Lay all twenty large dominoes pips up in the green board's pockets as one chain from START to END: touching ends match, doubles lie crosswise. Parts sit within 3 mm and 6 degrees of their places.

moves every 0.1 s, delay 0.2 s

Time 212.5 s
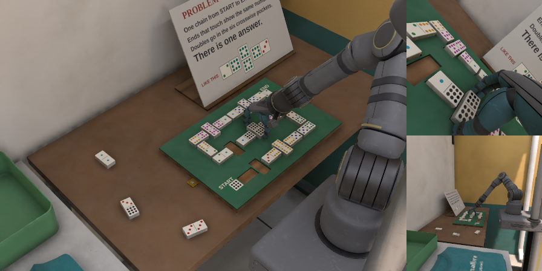C545 R542747501500600500431500572054t512506605i518572606m503573605e599641448

R492480498
R482477497
R468481494
R456489490
R445496487
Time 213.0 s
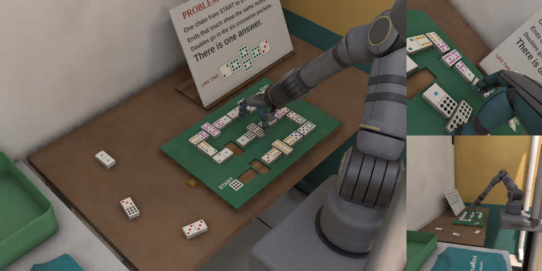C545 R537740499500600500431500572072t512497605i518581606m503581605e592634444

R437499486500499500500
R432499485
R431499485e439501492
R431500484e433502483
R432500485500499500500e430504475
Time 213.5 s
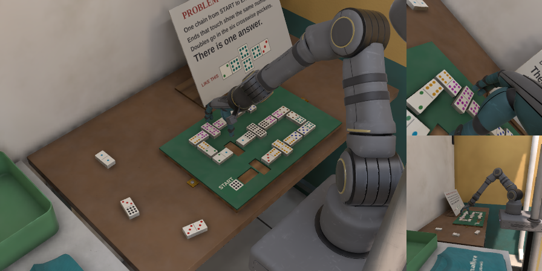C545 R510739493500600499430501571072t512497605i518581606m503581605e571633444

R439499486e445507479
R448497489e468510492
R456498490e486513504
R453498490e489518509
R444499488e483524508
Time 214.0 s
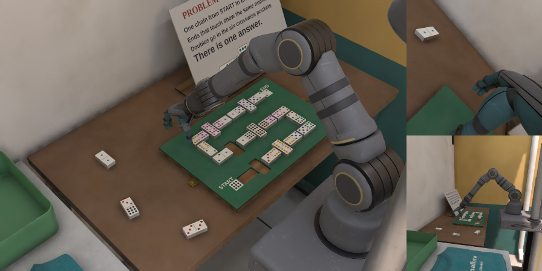C545 R485739488501600499429501571072t512497605i518581606m503581605e551637438

R435499485e476530506
R432499485
R434500485
R439502487501499501500
R448507488
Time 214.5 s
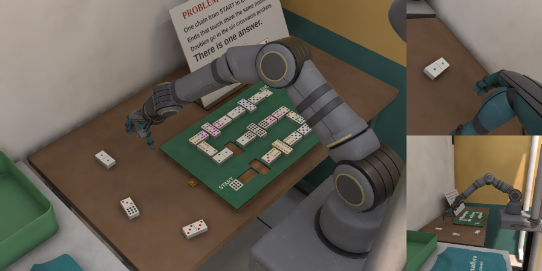C545 R458739481501600499429501571072t512497605i518581606m503581605e541650441

R458513491
R470516494
R480517496
R489512498
hold
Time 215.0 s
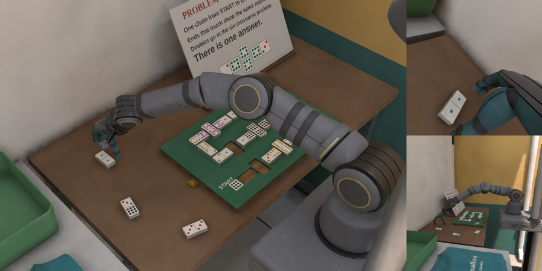C545 R441744477501600499429501570072t512497605i518581606m503581605e530667437

R500502501500500500500
hold
hold
R500501501t500499500
R500507500500499500500t500505500i500495500m500494500
